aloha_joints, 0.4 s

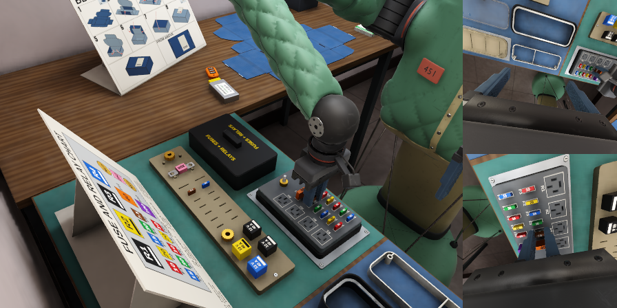R joints 119 25 -119 120 -74 64 -4, 607 9 62, 0 0 -100, 100 -2 0, 18. L joints 116 60 -92 120 -69 101 -118, 615 283 279, 0 0 -100, 0 -100 0, 110. Torso joints 466. Camera 1098 324 686, -47 -57 -68, -79 61 3
[2.024, 1.047, -1.608, 2.090, -1.201, 1.762, -2.066, 1.00, 2.078, 0.437, -2.079, 2.098, -1.290, 1.121, -0.070, 0.16, 0.466]

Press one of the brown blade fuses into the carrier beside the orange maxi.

[2.024, 1.048, -1.608, 2.091, -1.201, 1.762, -2.066, 1.00, 2.075, 0.436, -2.081, 2.097, -1.293, 1.120, -0.069, 0.09, 0.466]
